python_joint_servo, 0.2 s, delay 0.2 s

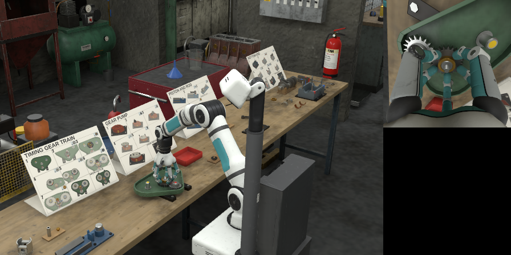R joints 18 35 91 0 53 8, 618 -176 57, 0 0 -100, 90 -44 0, 46, tips 0 -33 146, 30 -10 145, 18 25 145, -18 25 145, -29 -10 145. Torso joints 627. Base. Camera -710 1381 1247, 55 -73 -41, -80 -60 0
arm.servo_j([0.308, 0.618, 1.592, 0.002, 0.933, 0.145])
arm.gripper.move(0.046)
arm.move_thumb(0.000, -0.033, 0.146)
arm.move_index(0.030, -0.010, 0.145)
arm.move_middle(0.018, 0.025, 0.145)
arm.move_ring(-0.018, 0.025, 0.145)
arm.move_little(-0.029, -0.010, 0.145)
torso.move(0.627)
base.move(0.000, 0.000, 0.000)

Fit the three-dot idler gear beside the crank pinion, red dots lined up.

arm.servo_j([0.318, 0.568, 1.599, 0.004, 0.965, 0.142])
arm.gripper.move(0.045)
arm.move_thumb(0.000, -0.031, 0.145)
arm.move_index(0.025, -0.009, 0.144)
arm.move_middle(0.016, 0.022, 0.144)
arm.move_ring(-0.015, 0.021, 0.144)
arm.move_little(-0.025, -0.008, 0.144)
